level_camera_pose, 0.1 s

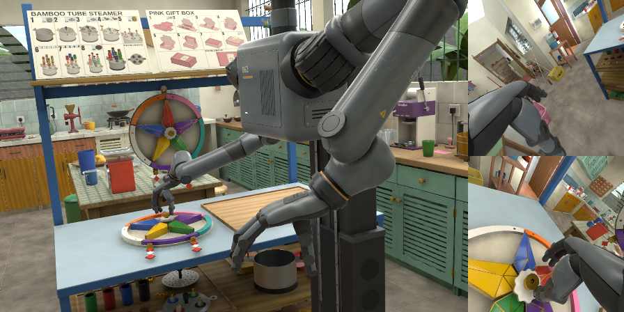R -306 487 1613, 0 100 0, -81 0 59, 51, tips 15 12 123, 27 80 124, 6 80 124, -13 40 67. L 46 298 658, -20 98 2, 97 20 -9, 96, tips 17 13 122, 29 -106 123, 6 -107 125, -18 -107 121. Base. Camera 1381, -1 18 98, 100 7 0
R424622653500600500419500559051t500500500i500500500m500500500r500500500 L512575414480598502597520491096t500500500i500500500m500500500r500500500 B500500500

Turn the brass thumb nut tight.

R423622650500600500419500559053t502497500i500501500 L511575414480598502597520491096
